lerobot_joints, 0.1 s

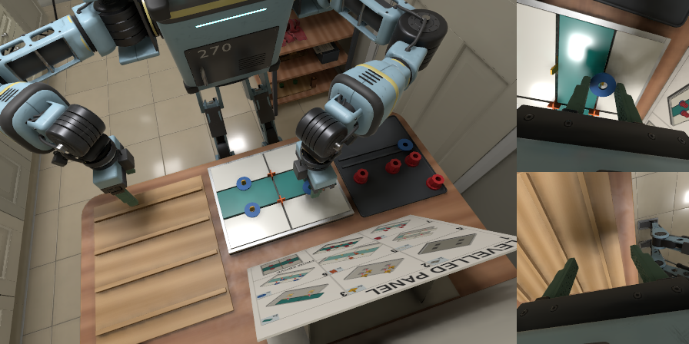R joints 116 74 -88 125 91 -91 -40, 400 -346 106, 1 1 -100, -100 0 -1, 81. L joints 112 21 -91 89 87 -88 -22, 525 69 63, 0 0 -100, 100 0 0, 38. Torso joints 419. Base. Camera 811 -108 701, -50 9 -86, 30 95 -7
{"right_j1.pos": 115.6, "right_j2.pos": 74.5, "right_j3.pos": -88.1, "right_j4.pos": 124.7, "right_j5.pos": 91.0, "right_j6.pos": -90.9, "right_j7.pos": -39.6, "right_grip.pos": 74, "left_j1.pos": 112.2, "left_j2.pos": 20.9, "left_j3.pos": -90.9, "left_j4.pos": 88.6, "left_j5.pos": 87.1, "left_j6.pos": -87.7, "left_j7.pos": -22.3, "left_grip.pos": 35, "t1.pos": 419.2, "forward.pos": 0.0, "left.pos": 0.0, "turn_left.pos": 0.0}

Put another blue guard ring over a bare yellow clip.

{"right_j1.pos": 115.6, "right_j2.pos": 74.5, "right_j3.pos": -88.1, "right_j4.pos": 124.7, "right_j5.pos": 91.0, "right_j6.pos": -90.9, "right_j7.pos": -39.6, "right_grip.pos": 74, "left_j1.pos": 111.6, "left_j2.pos": 20.8, "left_j3.pos": -91.2, "left_j4.pos": 88.4, "left_j5.pos": 86.6, "left_j6.pos": -87.2, "left_j7.pos": -22.4, "left_grip.pos": 1, "t1.pos": 419.2, "forward.pos": -0.1, "left.pos": -0.1, "turn_left.pos": 0.0}
